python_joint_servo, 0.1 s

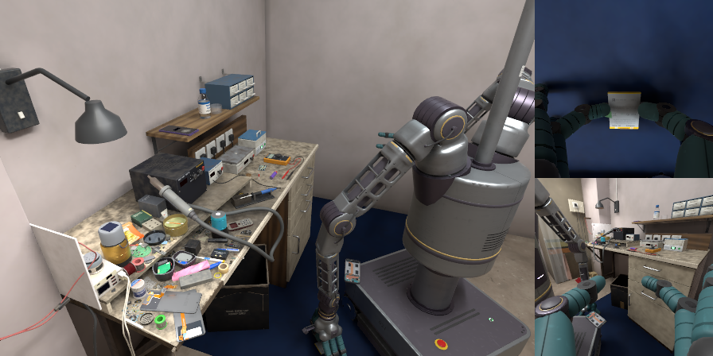R joints 53 65 17 100 35 73 -67, 500 -145 812, 0 100 1, 100 0 0, 74, tips 0 -53 232, 37 161 210, 0 50 235, -37 164 207. L joints 78 115 -1 52 30 -8 72, 136 475 9, -1 0 -100, 100 0 -1, 51, tips 0 41 211, 37 -151 218, 0 -38 213, -37 -151 218. Torso joints 22. Camera -701 1115 1503, 81 -34 -47, -39 -92 -1
right.servo_j([0.932, 1.139, 0.294, 1.740, 0.603, 1.281, -1.171])
right.gripper.move(0.074)
right.move_thumb(0.000, -0.053, 0.232)
right.move_index(0.037, 0.161, 0.210)
right.move_middle(0.000, 0.050, 0.235)
right.move_ring(-0.037, 0.164, 0.207)
left.servo_j([1.362, 2.013, -0.013, 0.913, 0.518, -0.141, 1.262])
left.gripper.move(0.051)
left.move_thumb(0.000, 0.041, 0.211)
left.move_index(0.037, -0.151, 0.218)
left.move_middle(0.000, -0.038, 0.213)
left.move_ring(-0.037, -0.151, 0.218)
torso.move(0.022)

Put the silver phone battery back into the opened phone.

right.move_index(0.037, 0.165, 0.206)
right.move_ring(-0.037, 0.164, 0.206)
left.servo_j([1.383, 2.001, 0.013, 0.935, 0.489, -0.156, 1.253])
left.gripper.move(0.035)
left.move_thumb(0.000, 0.036, 0.209)
left.move_index(0.037, -0.143, 0.224)
left.move_middle(0.000, -0.033, 0.211)
left.move_ring(-0.037, -0.146, 0.221)
